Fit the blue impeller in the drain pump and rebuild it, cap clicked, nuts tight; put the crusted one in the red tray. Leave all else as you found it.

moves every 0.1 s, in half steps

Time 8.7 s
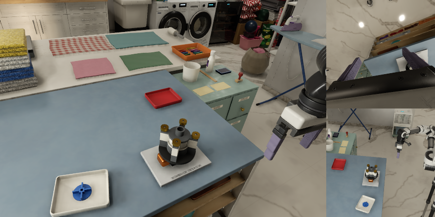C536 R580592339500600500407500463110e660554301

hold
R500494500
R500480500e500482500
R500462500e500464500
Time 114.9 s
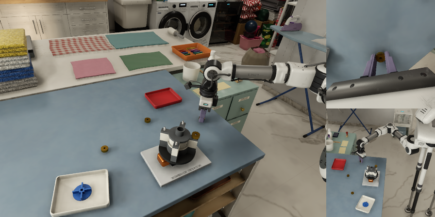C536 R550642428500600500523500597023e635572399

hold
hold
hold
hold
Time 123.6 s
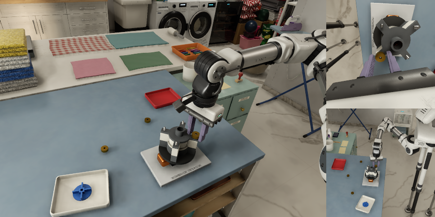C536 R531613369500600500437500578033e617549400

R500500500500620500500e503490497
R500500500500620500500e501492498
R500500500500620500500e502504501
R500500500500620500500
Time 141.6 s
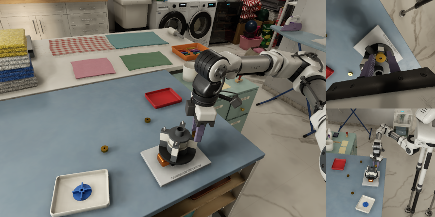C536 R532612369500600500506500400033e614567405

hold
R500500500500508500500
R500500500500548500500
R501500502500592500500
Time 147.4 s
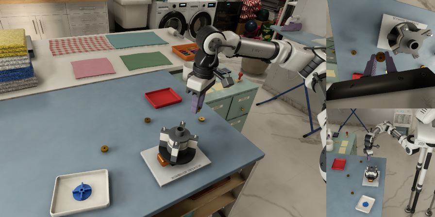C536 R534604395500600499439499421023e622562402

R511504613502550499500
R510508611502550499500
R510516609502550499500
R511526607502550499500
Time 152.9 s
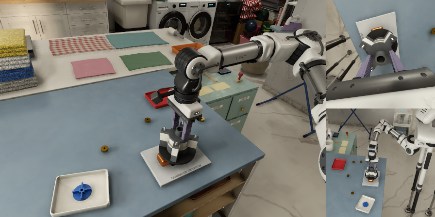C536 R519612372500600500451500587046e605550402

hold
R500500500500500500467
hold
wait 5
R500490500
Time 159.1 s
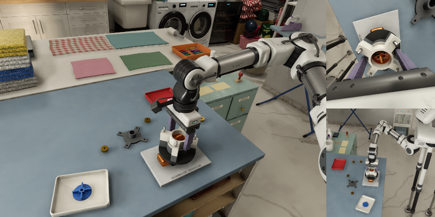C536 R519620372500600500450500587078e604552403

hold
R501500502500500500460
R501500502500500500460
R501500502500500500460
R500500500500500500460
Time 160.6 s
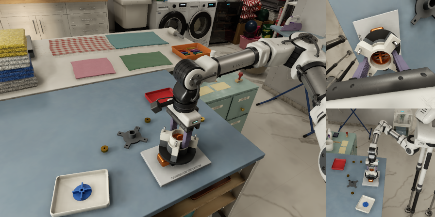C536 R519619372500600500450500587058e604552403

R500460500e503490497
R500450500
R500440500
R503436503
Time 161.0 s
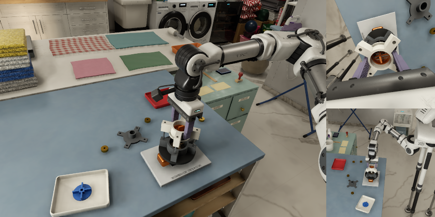C536 R519609372500600500450500587058e605549402

R526444520
R553462541
R576480558
R585494566
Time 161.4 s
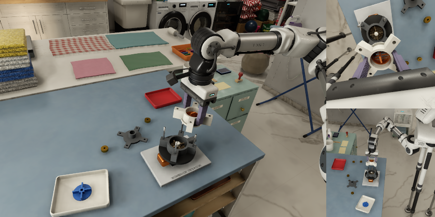C536 R531602381500600500450500587058e617547400

R587506567
R587518567
R582538562
R574556556
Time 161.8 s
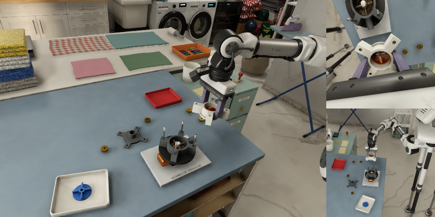C536 R548607395500600500450500587058e636553395

R558578544
R545592533
R531602522
R521604515
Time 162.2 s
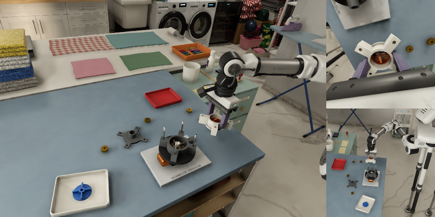C536 R556626401500600500450501587058e646563392

R510594507
R505576503
R500554500
R499534498500500500516
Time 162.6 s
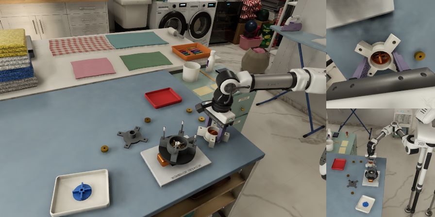C536 R557641402500600500450500587058e646571392

R499516498
hold
R500504500500500500500
hold
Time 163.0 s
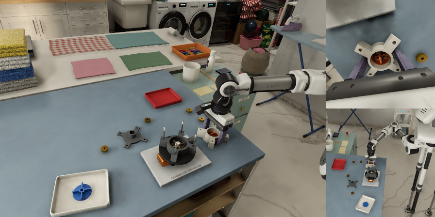C536 R557642402500600500450500587074e646572393

hold
hold
hold
R500476500e501492498
R500448500500500500514e505482496
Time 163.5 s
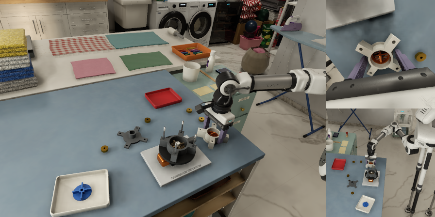C536 R557640402500600500450500587074e646572392

R495418495
R485398492
R471396479
R457398471
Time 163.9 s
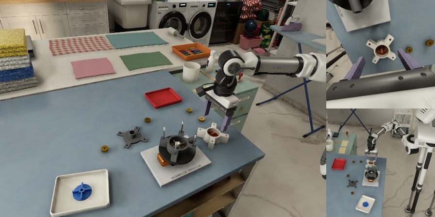C536 R553620399500600500450500587088e645563393

R440412456
R427428446
R418448438
R411464433
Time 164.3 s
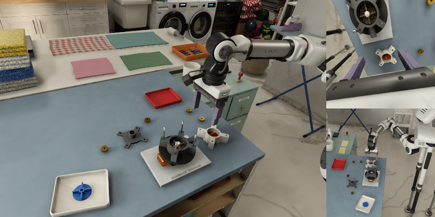C536 R538606387500600500450500587088e631553397

R408480430
R410490432
R426498444
R447500459
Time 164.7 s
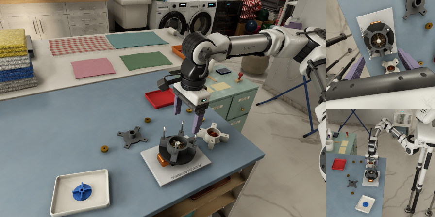C536 R522604375500600500450500587088e610548401

R471500477
hold
hold
hold
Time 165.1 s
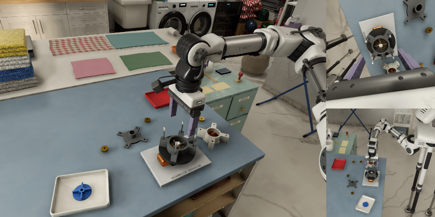C536 R519604373500600500450500587088e605547402

R498522499
R497544497
R499564498
R500572500
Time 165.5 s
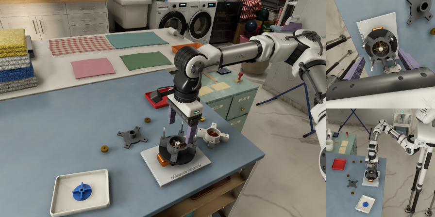C536 R519612372500600500450500587088e605550403

R500574500
R499570498
R500558500
R500542500
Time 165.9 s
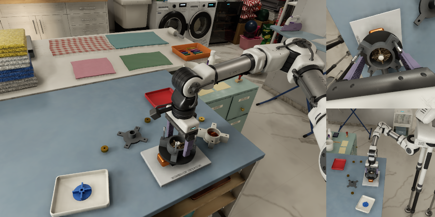C536 R519627372500600500450500587088e603557404

R500522500
hold
hold
R500498500500502500460
R500500500500502500460
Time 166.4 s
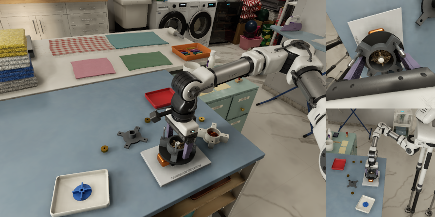C536 R519628372500600500451500587088e603558405

R500500500500500500460
R500500500500500500460
R500500500500500500460
R500500500502500499490
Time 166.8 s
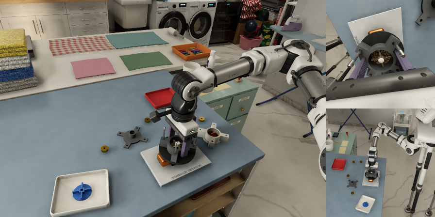C536 R519628372500600500451500587069e603558405

R500500500500500500490
R500500500500500500490
hold
hold
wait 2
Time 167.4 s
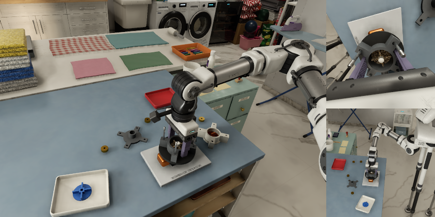C536 R519628372500600500451500587069e603558405

R500490500
R500478500
R501462502
R501452502
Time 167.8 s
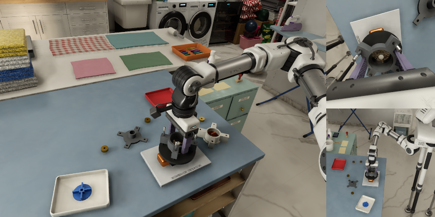C536 R519623372500600500451500587069e603556404

R501440502
R500432500
R500428500
R500432506
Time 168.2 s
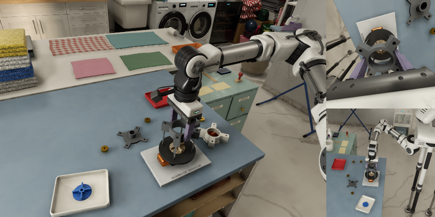C536 R519610372500600500451500587069e605550402

R501446535
R504464567
R506482596
R505496609
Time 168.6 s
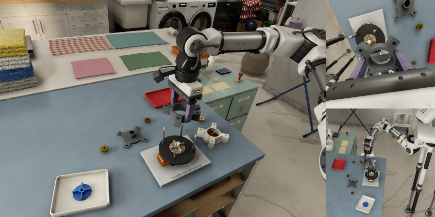C536 R520603387500600499451500587069e609548402

R506504612
R506512610
R506532604
R505556594
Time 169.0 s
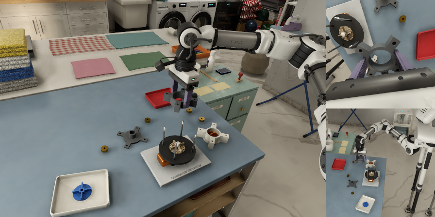C536 R520606406500600499451501587069e611553403

R504580574
R502596553
R501608533
R499610519
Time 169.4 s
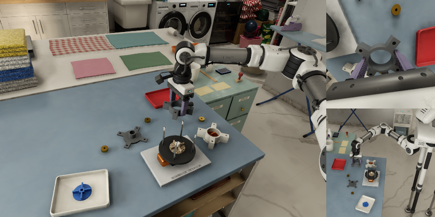C536 R521627419500600499451500587069e611562405

R500598508
R501580502
R500554500500498500500
R500536500500498500515
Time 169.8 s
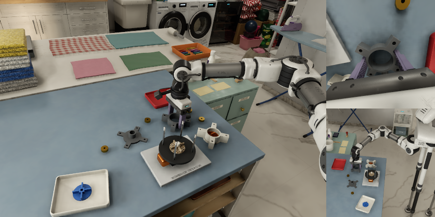C536 R521642420500600500450500587069e610571406

R500518500
Re500508500
hold
hold
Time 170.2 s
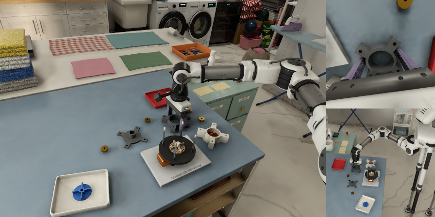C536 R521643420500600499450500587084e610573406

hold
hold
hold
hold
R500476500
